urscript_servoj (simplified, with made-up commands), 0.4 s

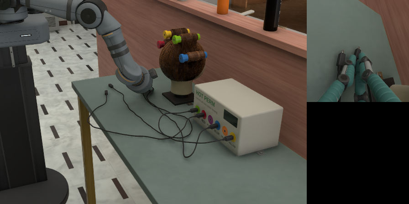R joints -25 -35 92 67 -77 -67 134, 215 573 20, -65 54 -54, -42 34 84, 10. Torso joints 809. Base. Camera 1634 -5 659, -84 35 -42, 39 92 0
servoj([-0.4341, -0.6033, 1.6009, 1.1631, -1.3451, -1.1631, 2.3326])
rq_move(235)
set_torso([0.809])
set_base([0.000, 0.000, 0.0000])

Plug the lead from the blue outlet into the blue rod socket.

servoj([-0.4368, -0.6002, 1.5885, 1.1659, -1.3552, -1.1628, 2.3455])
rq_move(193)
set_base([0.000, 0.000, 0.0001])
